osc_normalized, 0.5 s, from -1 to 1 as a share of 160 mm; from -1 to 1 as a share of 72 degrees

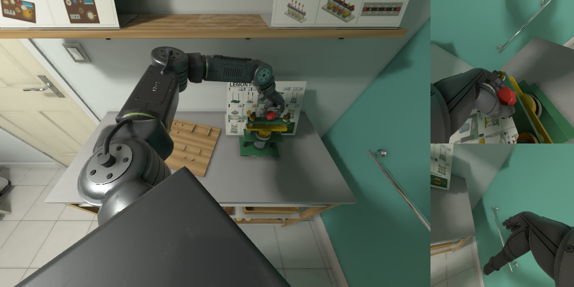R 520 -230 406, 0 0 -100, 100 0 0, 81, tips 13 -10 103, 18 89 104, 3 90 105, -11 90 102, -24 88 86. L 609 255 246, -1 2 -100, -76 65 3, 37, tips 14 -15 105, 20 -64 105, 5 -64 105, -8 -34 52, -17 -34 46. Base. Head 48 52. Camera 104 55 663, 41 46 -79, 74 -67 0

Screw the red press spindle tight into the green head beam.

[0.004, -0.001, -0.002, 0.000, 0.000, 0.000, -1.00, 0.000, 0.000, 0.000, 0.000, 0.000, 0.000, 0.000, 0.000, 0.000, 0.000, 0.000, 0.000, 0.000, 0.000, 0.000, 0.000, -0.004, 0.000, -0.001, -0.003, -0.081, 0.08, 0.020, 0.072, 0.013, 0.007, -0.038, 0.004, -0.001, -0.047, 0.010, 0.000, 0.000, 0.000, -0.004, 0.004, 0.002, 0.000, 0.000, 0.001, 0.000, 0.000]
